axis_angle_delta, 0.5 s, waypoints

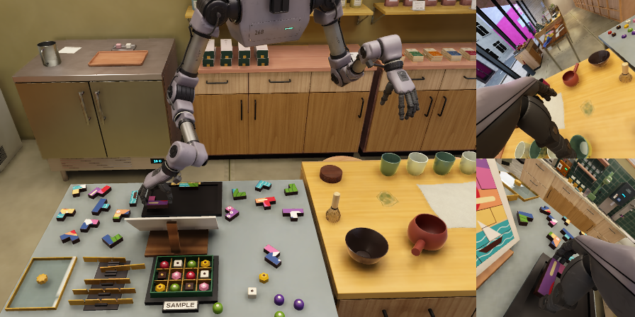R 291 -545 48, 0 0 -100, -34 -94 0, 70, tips 15 3 124, 24 88 125, 5 88 125, -12 43 55, -28 40 50. L 419 321 311, 0 0 -100, -100 0 0, 96, tips 15 12 123, 26 -105 124, 5 -106 125, -16 -106 122, -40 -102 103. Base. Camera 1367 -635 953, -77 29 -57, 36 93 -1

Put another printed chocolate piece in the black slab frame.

right position: 0.1 -0.1 -0.8; rotation: -0.10 -0.06 0.99 0.1; gripper: 5.5; thumb: 0.2 1.0 0.0; index: -0.1 -0.6 0.0; middle: 0.0 -0.4 0.0; ring: 0.0 0.0 0.0; little: 0.0 -0.1 0.1
base: 0.0 0.0 0.0
